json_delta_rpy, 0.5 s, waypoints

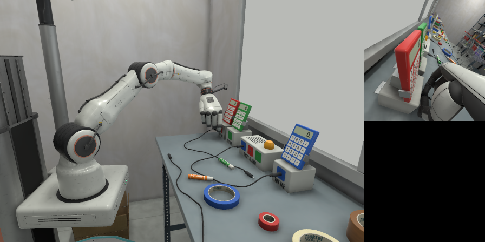R 606 370 35, 12 1 -99, 3 -100 0, 0, tips 23 54 153, 27 79 156, 9 64 89, -14 61 79, -31 60 72. Base. Camera 381 -712 401, 4 96 -27, 100 -4 0

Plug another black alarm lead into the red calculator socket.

{"arm": {"position": {"x": 7.2, "y": -0.7, "z": 1.3}, "rotation": {"roll": -0.1, "pitch": 0.0, "yaw": -1.5}, "thumb": {"thumb_x": 4.7, "thumb_y": 22.3, "thumb_z": -13.1}, "index": {"index_x": 3.5, "index_y": -22.0, "index_z": -14.0}, "middle": {"middle_x": 0.0, "middle_y": 0.0, "middle_z": -0.1}, "ring": {"ring_x": -0.2, "ring_y": 0.4, "ring_z": -0.3}, "little": {"little_x": 0.8, "little_y": -0.7, "little_z": 0.9}}}
